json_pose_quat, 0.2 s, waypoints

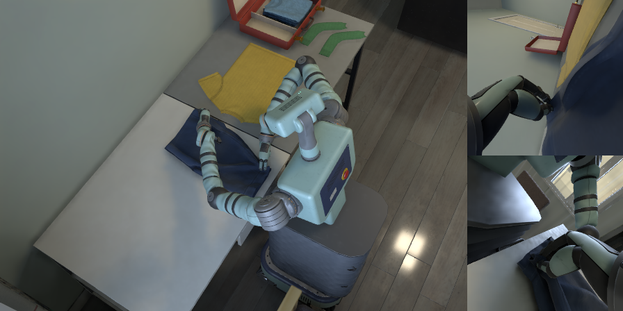R 293 -34 164, -7 25 -96, -25 93 26, 0, tips 13 36 102, 19 45 104, 5 45 104. L 676 -126 164, 62 -30 -73, -25 80 -54, 0, tips 12 -38 102, 18 -46 106, 3 -37 101. Base. Camera -220 842 1955, 31 -41 -86, -85 -53 -6
{"right": {"position": [0.293, -0.034, 0.164], "rotation": [0.017, 0.131, -0.982, -0.132], "gripper": 0.000, "thumb": [0.013, 0.036, 0.102], "index": [0.019, 0.045, 0.104], "middle": [0.005, 0.045, 0.104]}, "left": {"position": [0.676, -0.126, 0.164], "rotation": [0.286, -0.212, 0.906, -0.230], "gripper": 0.000, "thumb": [0.012, -0.038, 0.102], "index": [0.018, -0.046, 0.106], "middle": [0.003, -0.037, 0.101]}, "base": [0.000, 0.000, 0.000]}

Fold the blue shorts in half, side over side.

{"right": {"rotation": [0.018, 0.131, -0.983, -0.127], "gripper": 0.010, "thumb": [0.013, 0.026, 0.103], "index": [0.018, 0.054, 0.105], "middle": [0.003, 0.056, 0.105]}, "left": {"gripper": 0.008, "thumb": [0.013, -0.025, 0.105], "index": [0.017, -0.054, 0.105], "middle": [0.002, -0.053, 0.105]}, "base": [0.001, 0.000, 0.000]}
